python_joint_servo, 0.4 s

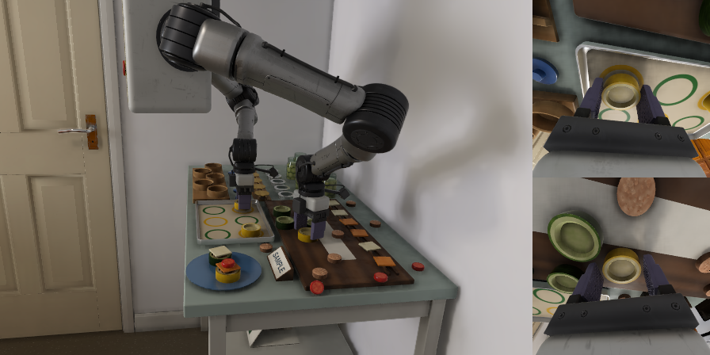R joints 70 28 -121 109 -124 61 -101, 358 -107 41, 0 0 -100, 28 -96 0, 64. L joints 56 39 -119 126 -144 71 -83, 232 153 30, 0 0 -100, -11 -99 0, 53. Torso joints 599. Base. Camera -38 -1059 495, 26 92 -29, 96 -26 4
right.servo_j([1.229, 0.484, -2.110, 1.910, -2.162, 1.067, -1.756])
right.gripper.move(0.064)
left.servo_j([0.971, 0.686, -2.070, 2.199, -2.520, 1.245, -1.442])
left.gripper.move(0.053)
torso.move(0.599)
base.move(0.000, 0.000, 0.000)

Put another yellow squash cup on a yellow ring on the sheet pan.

right.servo_j([1.217, 0.481, -2.113, 1.894, -2.171, 1.057, -1.760])
right.gripper.move(0.061)
left.servo_j([0.960, 0.682, -2.072, 2.179, -2.528, 1.232, -1.445])
left.gripper.move(0.052)
